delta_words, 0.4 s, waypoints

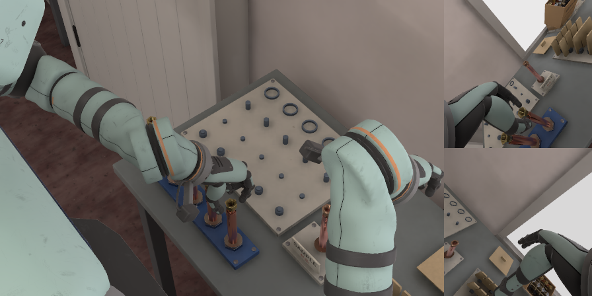R 190 730 488, 0 100 0, 80 0 61, 81, tips 13 -10 103, 18 89 104, 3 90 105. L -24 878 600, 1 100 -1, -87 0 -49, 16, tips 13 -20 104, 13 -59 105, 6 -37 63. Base. Camera 998, -3 78 63, 100 4 0

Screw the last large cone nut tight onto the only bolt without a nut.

R near 1 tipaway 0t500500500 L right 0 ccw 38 open 1t500500500i500501500m500500500
